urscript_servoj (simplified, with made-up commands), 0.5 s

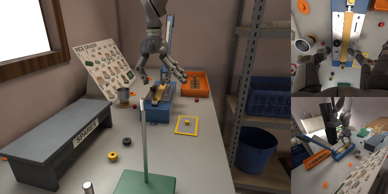R joints -2 50 -52 98 29 65 101, 528 -325 125, 0 0 -100, -99 12 0, 50, tips 0 -39 175, 30 125 157, 0 34 178, -30 122 159. Torso joints 786. Base. Camera 481 398 356, 11 -91 -39, -99 -11 -4
servoj([-0.0354, 0.8787, -0.9055, 1.7146, 0.5143, 1.1429, 1.7576])
rq_move(171)
set_thumb([0.000, -0.039, 0.175])
set_index([0.030, 0.125, 0.157])
set_middle([0.000, 0.034, 0.178])
set_ring([-0.030, 0.122, 0.159])
set_torso([0.786])
set_base([0.000, 0.000, 0.0000])

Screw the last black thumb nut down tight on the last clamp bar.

servoj([-0.2409, 0.7796, -0.8999, 1.8015, 0.4477, 1.1015, 1.7363])
rq_move(174)
set_thumb([0.000, -0.037, 0.175])
set_index([0.030, 0.124, 0.157])
set_middle([0.000, 0.035, 0.178])
set_ring([-0.030, 0.125, 0.156])
set_base([0.000, 0.000, 0.0017])
